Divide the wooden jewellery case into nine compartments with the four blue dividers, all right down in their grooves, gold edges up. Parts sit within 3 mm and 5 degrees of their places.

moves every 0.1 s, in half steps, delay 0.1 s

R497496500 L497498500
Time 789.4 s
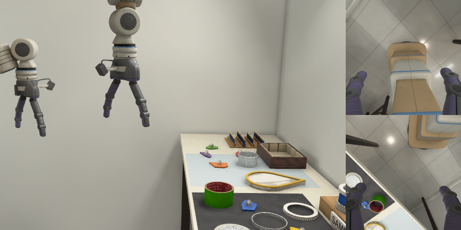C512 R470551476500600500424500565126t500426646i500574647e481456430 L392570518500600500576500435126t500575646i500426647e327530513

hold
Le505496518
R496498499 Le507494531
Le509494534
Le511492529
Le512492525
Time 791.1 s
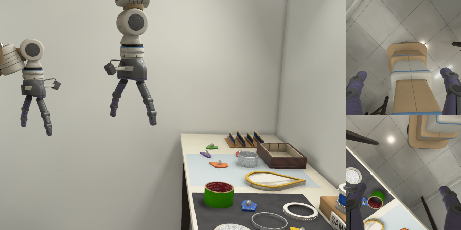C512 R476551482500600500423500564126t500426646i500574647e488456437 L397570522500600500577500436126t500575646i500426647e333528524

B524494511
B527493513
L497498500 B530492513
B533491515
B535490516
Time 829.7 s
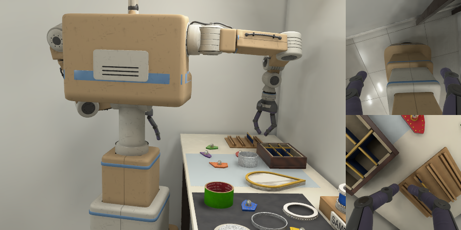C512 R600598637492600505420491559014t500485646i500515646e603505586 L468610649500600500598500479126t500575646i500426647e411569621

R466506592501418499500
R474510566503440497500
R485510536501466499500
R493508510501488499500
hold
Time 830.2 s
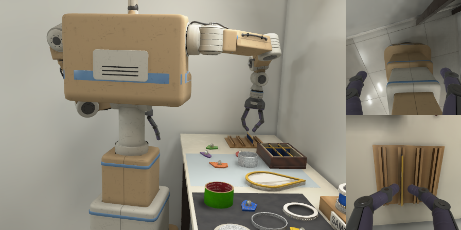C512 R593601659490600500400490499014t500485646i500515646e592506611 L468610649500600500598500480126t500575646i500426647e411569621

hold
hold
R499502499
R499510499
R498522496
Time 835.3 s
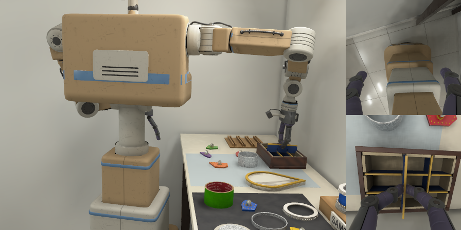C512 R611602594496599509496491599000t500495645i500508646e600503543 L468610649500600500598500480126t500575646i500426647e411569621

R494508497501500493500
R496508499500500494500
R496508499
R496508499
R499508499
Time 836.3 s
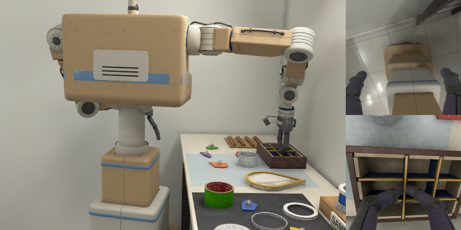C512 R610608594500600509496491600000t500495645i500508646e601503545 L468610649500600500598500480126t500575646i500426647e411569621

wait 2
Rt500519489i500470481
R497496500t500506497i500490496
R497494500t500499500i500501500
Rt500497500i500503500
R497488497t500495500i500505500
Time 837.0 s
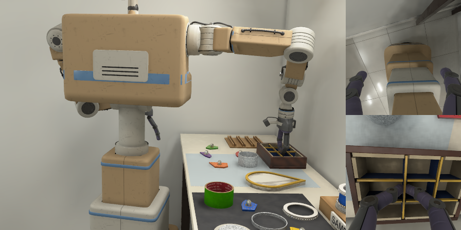C512 R610608594500600509496491600000t500493646i500509647e601503546 L468610649500600500598500480126t500575646i500426647e411569621

R496476499t500480500i500518500
R492450500497500500500t500482500i500516500
R486426500494500500500t500488500i500511500
R473408499492500500500
R465398500492500500500i500501500
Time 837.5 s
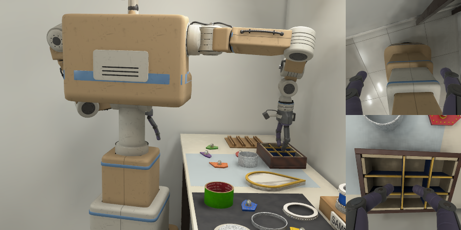C512 R609597594500600507496493600035t500474646i500526647e600502542 L468610649500600500598500480126t500575646i500426647e411569621

R458402498492500500500e502480504 Le504500498
R456418497492500500500e502464513
R462440497492500500500e505462515
R473462499e503470514
R484482499e500482511
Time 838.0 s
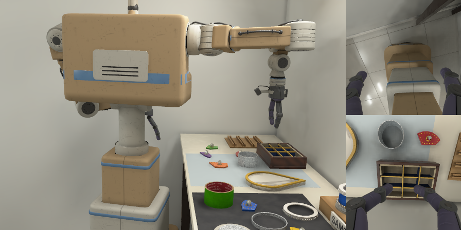C512 R599577593501600501496499600036t500473646i500526647e600494543 L468610649500600499598500480126t500575646i500426647e411569621

Re500494506
hold
hold
hold
R497496500
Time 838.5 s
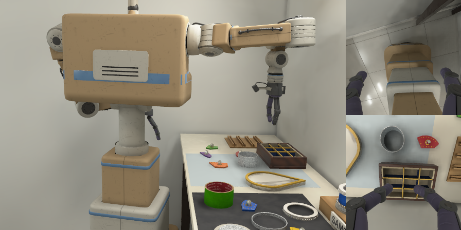C512 R598576593500600500496500600036t500473646i500526647e600494543 L468610649500600500598500480126t500575646i500426647e411569620

hold
R497496500
hold
R497496500
hold
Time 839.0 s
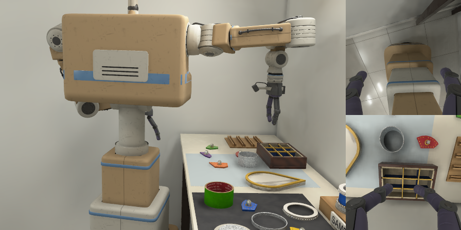C512 R598576594500600500496500600036t500473646i500526647e600494544 L468610649500600500598500480126t500575646i500426647e411569620

hold
hold
hold
hold
hold
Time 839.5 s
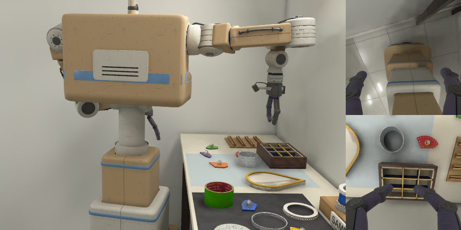C512 R598576594500600500496500600036t500473646i500526647e600494544 L468610649500600500598500480126t500575646i500426647e411569620

done
